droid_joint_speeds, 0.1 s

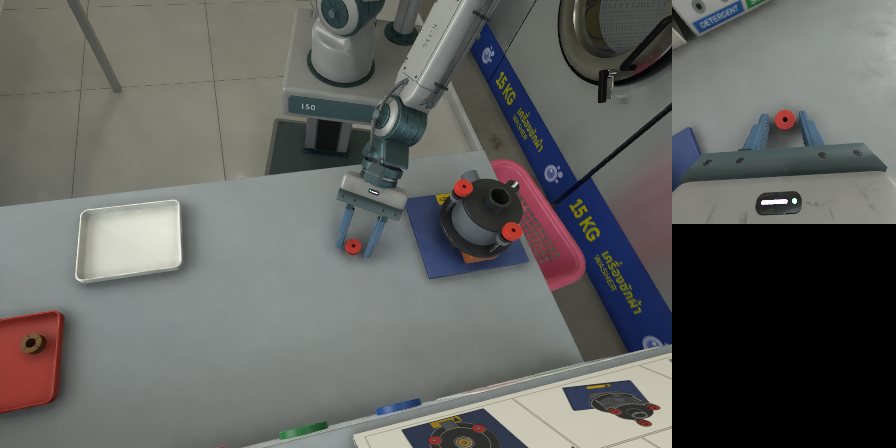R joints -58 33 -51 134 -1 -15 39, 553 48 836, 68 -19 -71, -27 -96 -1, 42. Torso joints 417. Camera 844 -38 1463, -46 7 -88, -6 99 11

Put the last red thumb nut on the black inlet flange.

[0.31, -0.47, 0.24, -0.15, -0.34, 0.60, -0.08, 0.61, 0.001]
